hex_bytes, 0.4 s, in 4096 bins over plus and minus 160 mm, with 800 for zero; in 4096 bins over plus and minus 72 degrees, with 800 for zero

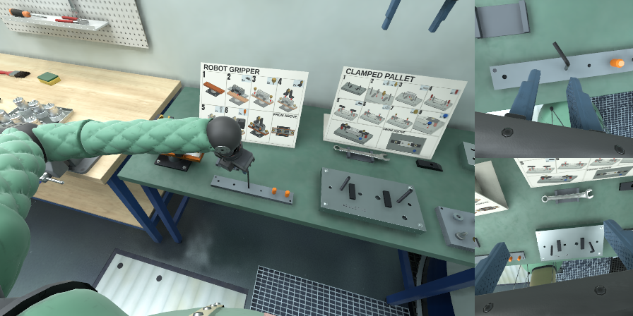R 463 228 658, 0 100 0, 99 0 -15, 110. L 6 567 439, 19 95 26, 82 -1 -57, 32. Base. Head 8 49. Camera 1555, 0 76 64, 100 0 0

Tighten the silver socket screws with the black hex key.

7FB8027FD8008008000008D785280886F64958EB5A800800800800800
